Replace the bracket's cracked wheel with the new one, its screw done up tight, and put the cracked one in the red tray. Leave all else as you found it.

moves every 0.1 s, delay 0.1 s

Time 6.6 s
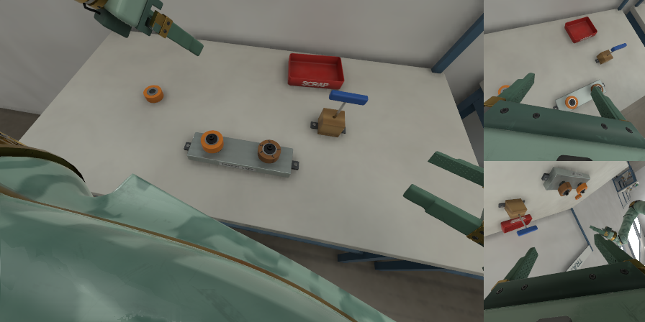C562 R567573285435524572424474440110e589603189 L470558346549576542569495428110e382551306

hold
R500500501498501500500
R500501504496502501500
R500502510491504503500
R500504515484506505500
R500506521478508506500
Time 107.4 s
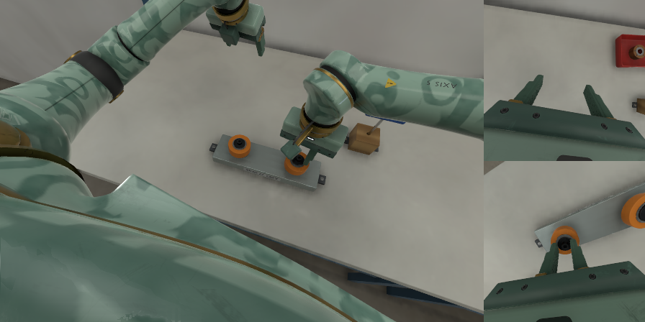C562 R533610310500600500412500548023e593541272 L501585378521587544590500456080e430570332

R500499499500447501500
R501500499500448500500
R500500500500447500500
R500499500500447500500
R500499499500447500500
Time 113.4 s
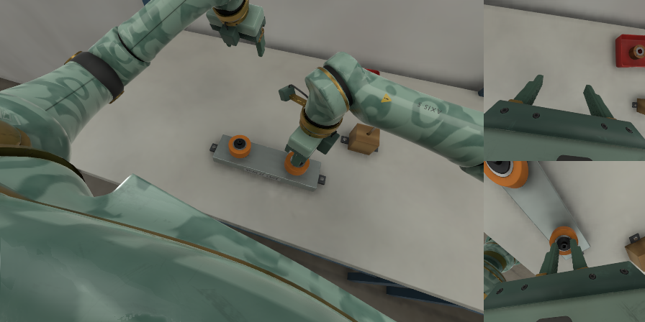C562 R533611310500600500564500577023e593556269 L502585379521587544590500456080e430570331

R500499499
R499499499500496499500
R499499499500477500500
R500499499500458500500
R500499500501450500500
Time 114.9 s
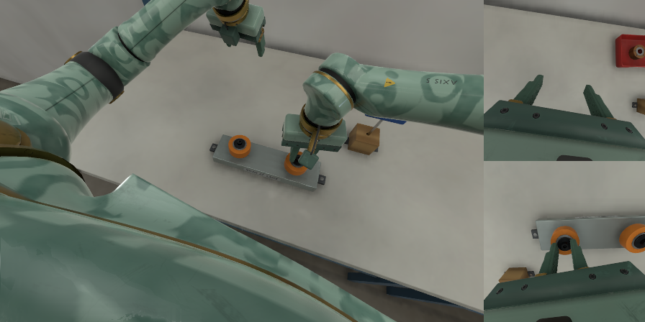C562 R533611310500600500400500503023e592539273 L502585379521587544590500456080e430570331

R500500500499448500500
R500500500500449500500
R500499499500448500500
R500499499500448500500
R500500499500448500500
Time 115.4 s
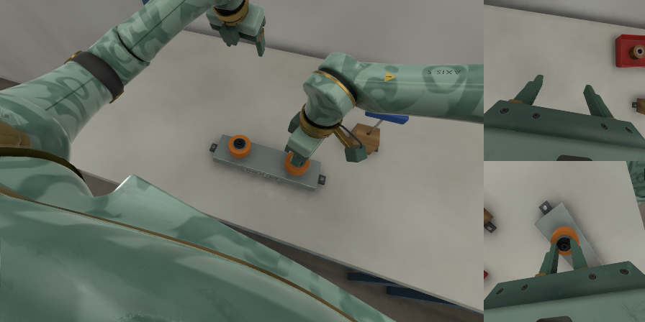C562 R533611310500600500443500418023e591533273 L502585379521587544590500456080e430570331

R500500500500448500500
R500500500499449500500
R500499500500449500500
R499499499500452500500
R500499499500470500500
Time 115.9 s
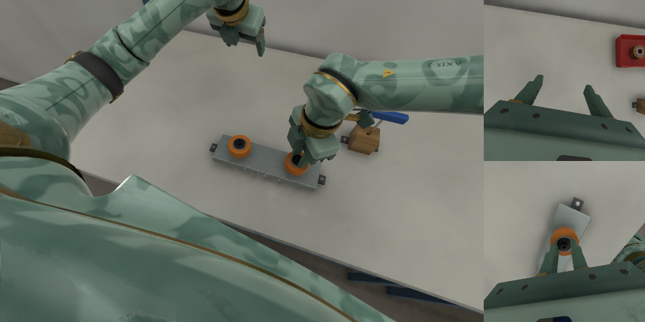C562 R533611310500600500529500404023e589528274 L502585379521587544590500456080e430570331

R500500500
hold
hold
R500499499500500500476
hold
hold
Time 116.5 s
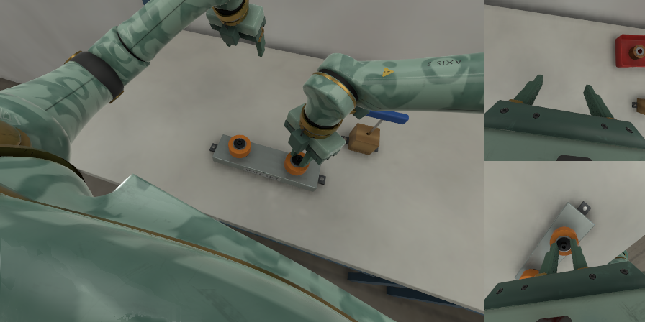C562 R533611310500600500553500415023e589527274 L502585379521587544590500456080e430570331

hold
R500500499499504500500
R500500499499522500500
R500500499500542500500
R501500499500550500500
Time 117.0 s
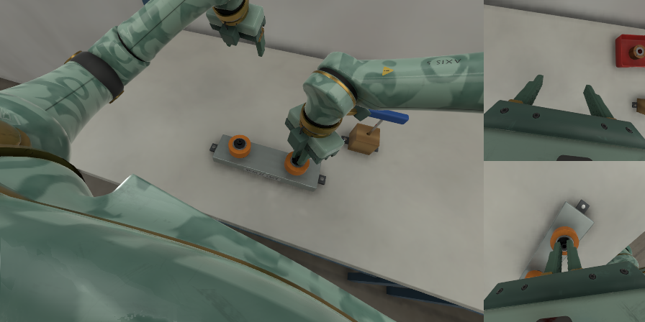C562 R533611310500600500540500408011e589527274 L502585379521587544590500456080e430570331

R501500499500551500500
R501500499500552500500
R501500499500553500500
R501500499500553500500
R501500499500552500500e504513498
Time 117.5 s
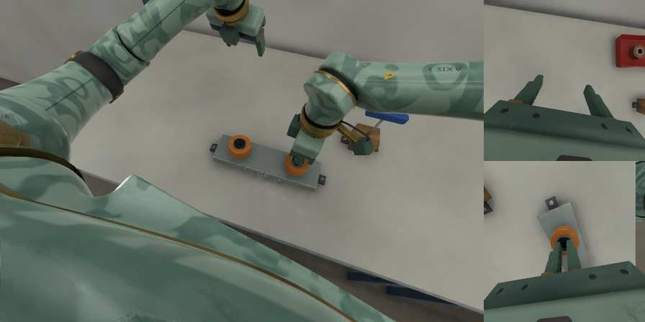C562 R533611310500600500446500416010e591532273 L502585379522587544590500456080e430570331

R501500499500552500500
R501500499500552500500
R501500499500552500500
R501500499499552500500
R501500499499552500500
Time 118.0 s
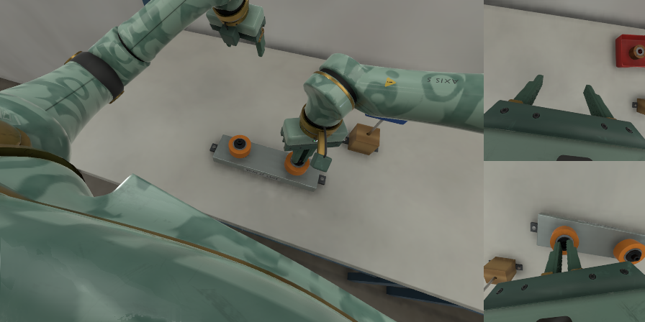C562 R533611310500600501400500499010e593538272 L502585379521587544590500456080e430570331

R501500499500552500500
R501500499500552499500
R501500499500552500500
R501499499500552500500
R501499499499552500500
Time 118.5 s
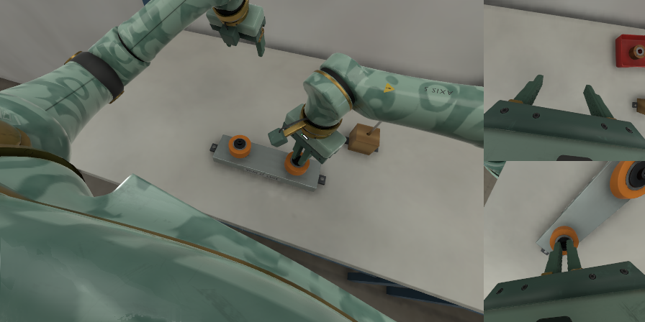C562 R533611310500600501445499584010e593545271 L502585379522587544590500456080e430570331

R501499499499552500500
R501500499500552500500
R500500499500553500500
R500500499500549500500
R499500499500530500500
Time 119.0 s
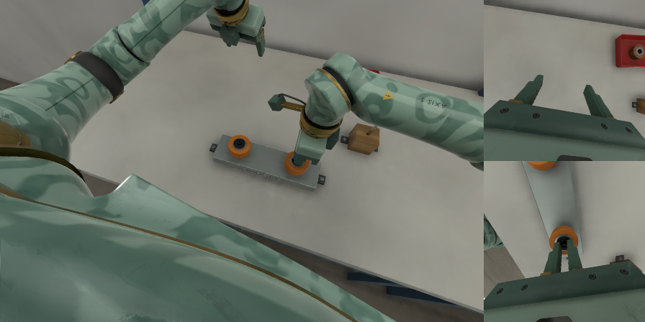C562 R533611310500600500541500591012e593553270 L502585379521587544590500456080e430570331

hold
R500500500500501500500
hold
R500500500500500500516
hold
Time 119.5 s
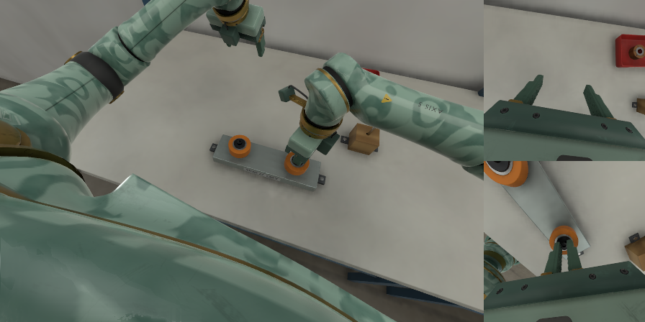C562 R533611310500600500564500577011e593556270 L502585379521587544590500456080e430570332

hold
hold
R499498499
R499494499
R500487500
R504478502500499500500
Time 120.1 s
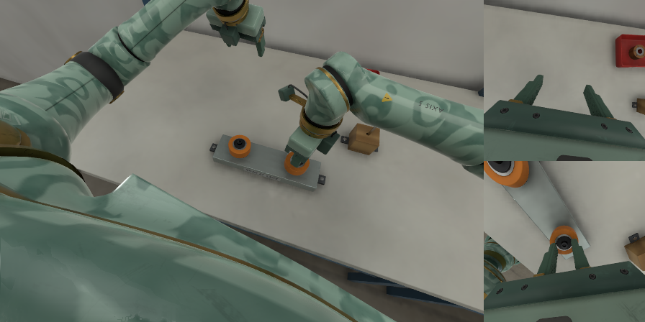C562 R532610310500600500564500577027e593555270 L502585379521587544590500456080e430570331

R511470504500497500509
R524469509500495500500
R537472515500493500509
R543476518499491500500
R545479519500491500507
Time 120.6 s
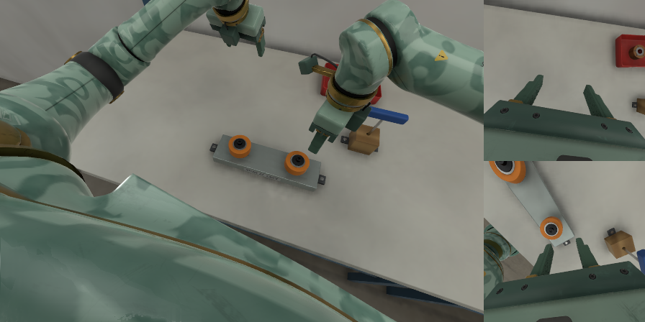C562 R543596315500600500558500582045e599544268 L502585379522587544590500456080e430570331

R546482519500491500500
R547486519500490499503
R548490520500490499500
R548493520500490500500
R543498518501491500500
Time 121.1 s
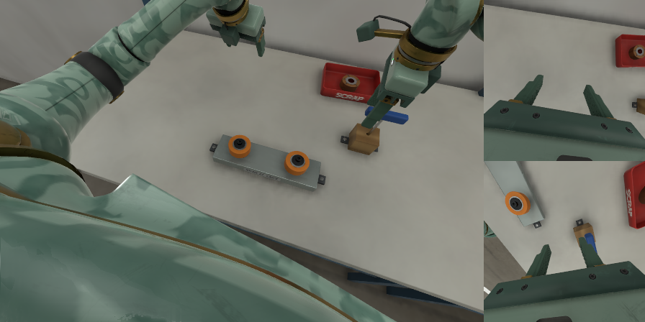C562 R569587326500600500542500591055e605535263 L502585379521587544590500456080e430570331

R536501515501493499500
R522505509500496499500
R510507504500498499500
R503505501
hold
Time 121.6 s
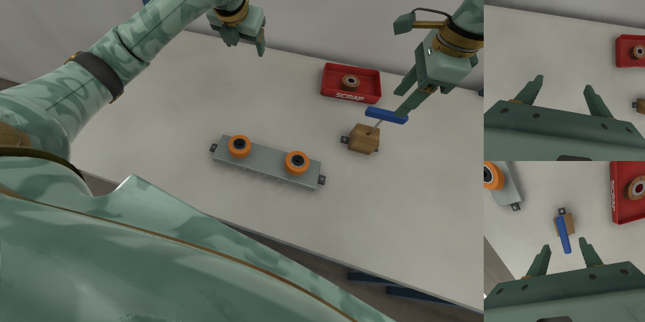C562 R585588333500600499531501595055e605534263 L502585379521587544590500456080e430570331

hold
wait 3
R499499500
hold
hold
hold
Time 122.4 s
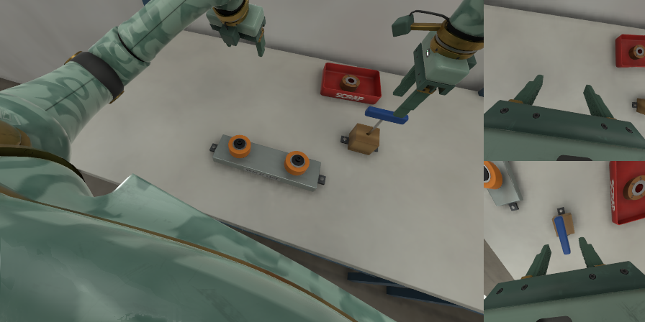C562 R585589333500600500531500595055e605534263 L502585379521587544590500456080e430570331

R500505499500500500497
R501512498
R502522498499500500491
R503530497498500500484
R502535497
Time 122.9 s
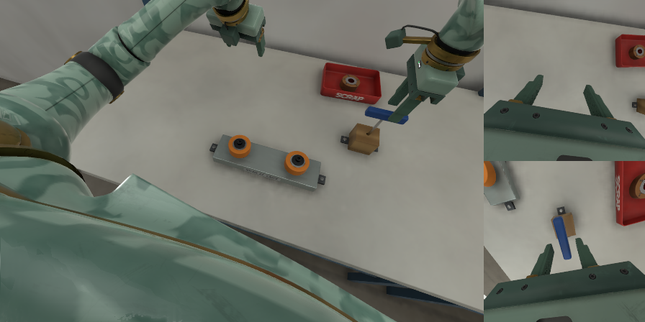C562 R585596332500600498531502595036e605537263 L502585379521587544590500456080e430570331

R500533498500500499497
R500524499
R500514499500500500500
R500506499
hold
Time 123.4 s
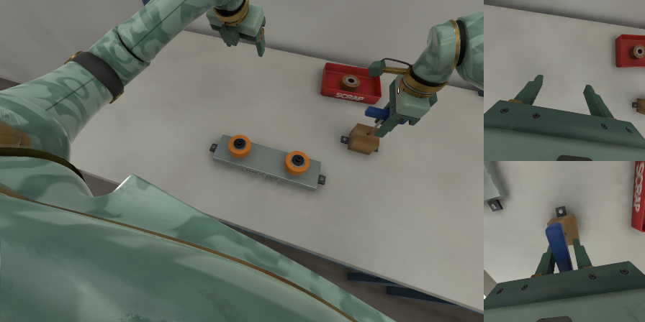C562 R586610332500600497531502595033e604545263 L502585379521587544590500456080e430570331

hold
R500500499500500500467
hold
hold
hold
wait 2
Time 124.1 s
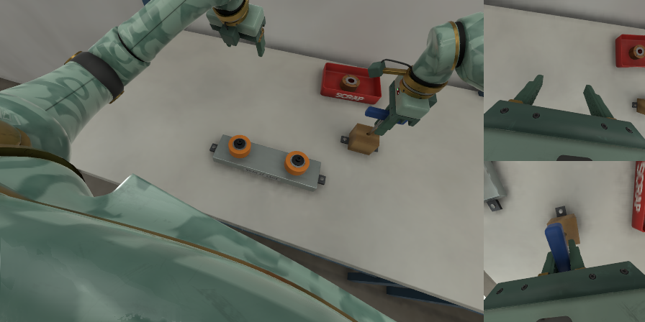C562 R586610332500600498531502595017e604546263 L502585379521587544590500456080e430570331

R499495500
R499488500
R499476500
R499466500500499500500
R493461497500493500500
R485463494500484501500
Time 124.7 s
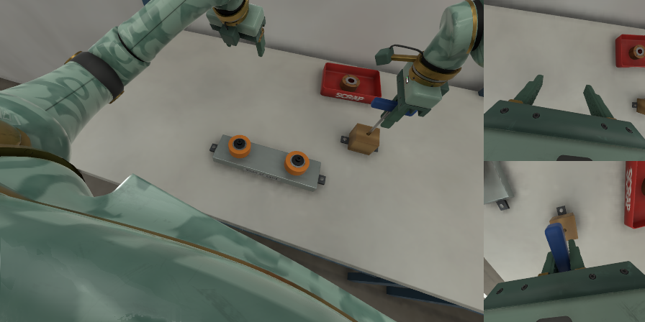C562 R586602332500600497531502595017e605540263 L502585379521587544590500456080e430570331

R474475491500472501500e501487499
R465489487500462501500
R459496484500456501500
R456497483500453501500
R454496482500451501500
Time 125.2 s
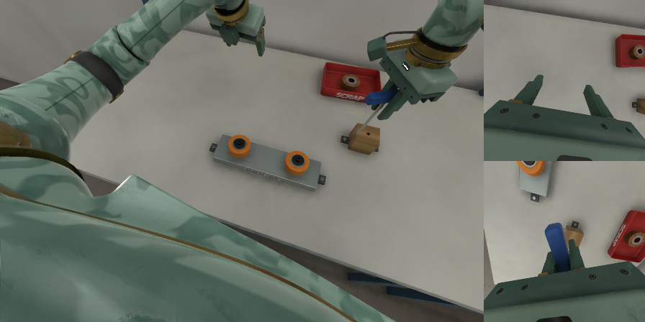C562 R570589326501600498474502596017e605532263 L501585378521587544590500456080e429570331

R455496482500451501500
R456497483500453501500
R457497484500454501500
R462497485500459501500
R467497487500465501500
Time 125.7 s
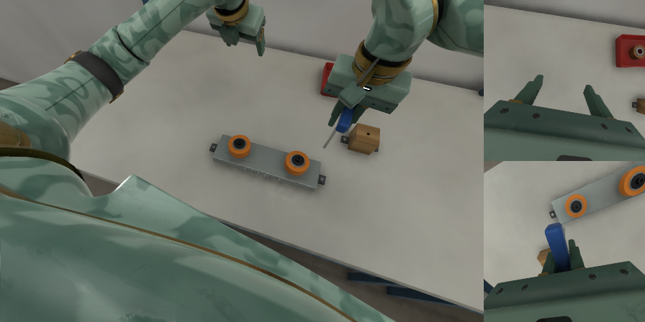C562 R546587317501600499407501537017e599528268 L501585379521587544590500456080e430570331

R474498490500472501500
R480500492500478501500
R488503495500487501500
R495506497500494500500
R498505498
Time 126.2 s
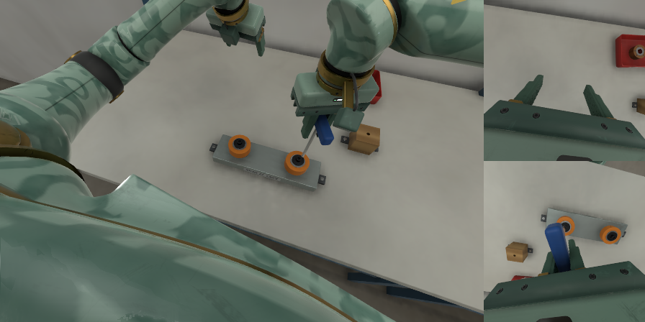C562 R533588311500600500401500489017e593526271 L502585379521587544590500456080e430570331

hold
R499500500
hold
hold
hold
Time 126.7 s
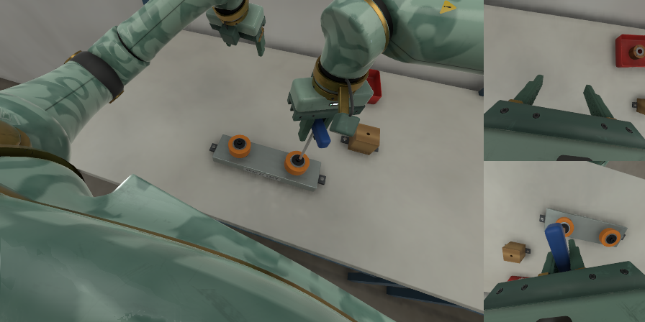C562 R532589311500600500401500487017e592527272 L501585379521587544590500456080e430570331

R501501501
R501503502
R500505503
R500504503
R500502501
R500500500
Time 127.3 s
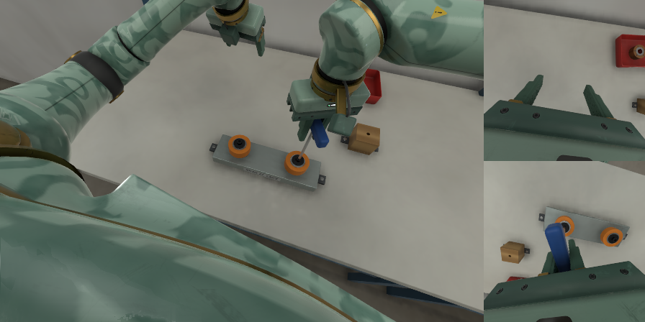C562 R532591313500600499401500487017e592528272 L501585379521587544590500456080e430570331

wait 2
R500500500
R500502500
R499504500
R499505500
R500504499
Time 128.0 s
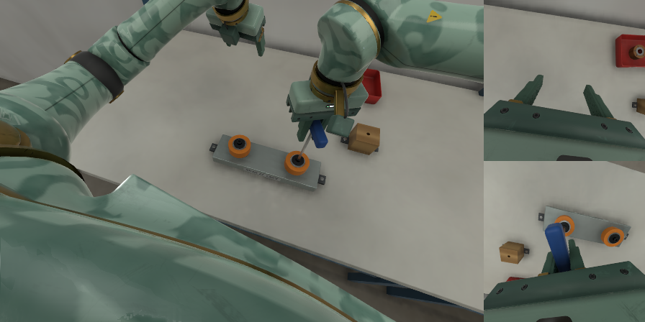C562 R532592313500600500401500487017e592529273 L501585379521587544590500456080e430570331

hold
hold
R502500499500514500500
R503500499500528500500
R503501499500533500500
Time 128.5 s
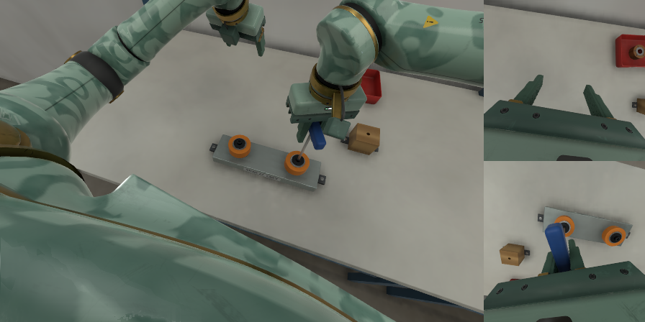C562 R533593313500600500400500496017e592530272 L502585379521587544590500456080e430570331

R503501499500533500500
R503501498500534500500e504511498
R503501498500533500500
R503501498500522500500
hold
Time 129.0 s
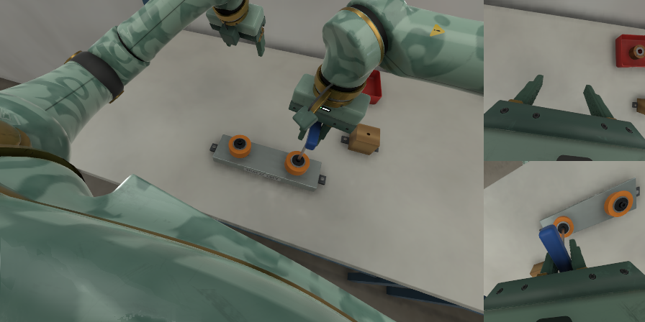C562 R534593312499600500415499552021e594534271 L502585379522587544590500456080e430570331

hold
R503501499499510500500
R504501499499515500500
R503501499500512500500
hold
